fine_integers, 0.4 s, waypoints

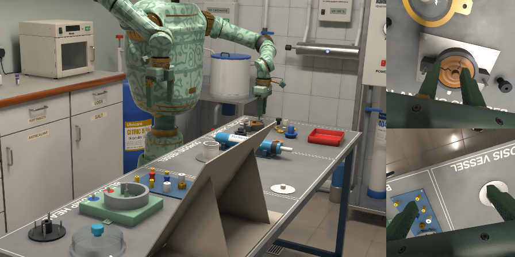R 308 -479 225, 0 0 -100, 0 100 0, 110. L 418 152 83, 0 0 -100, 5 -100 0, 32. Base. Camera 1318 -1931 601, -50 83 -26, 85 52 3
30792,-47924,22459,-22,-31407,-4,11000,41788,15247,8333,-31379,-842,23,3164,0,0,0

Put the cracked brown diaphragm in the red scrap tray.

30809,-47943,22452,-27,-31415,-3,11000,39253,13450,4427,-31409,-851,102,3164,1,1,1
